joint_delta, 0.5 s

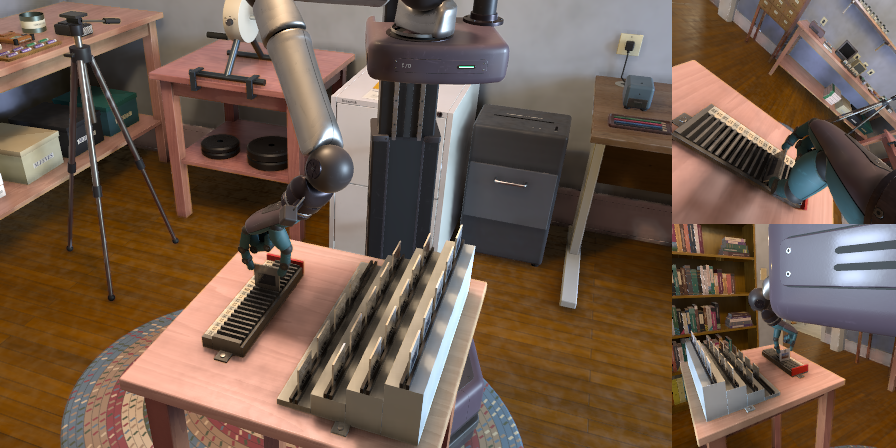R joints 55 86 47 86 73 -77 -32, 470 -285 75, 0 0 -100, -33 -94 0, 29, tips 14 18 124, 15 77 125, 6 45 63, -10 43 56, -22 41 51. Torso joints 877. Base. Camera 1408 -150 720, -86 -1 -51, -2 100 2

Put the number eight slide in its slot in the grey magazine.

R493517490484492509504485t500510499i502490499m500500500r500500500l500500500
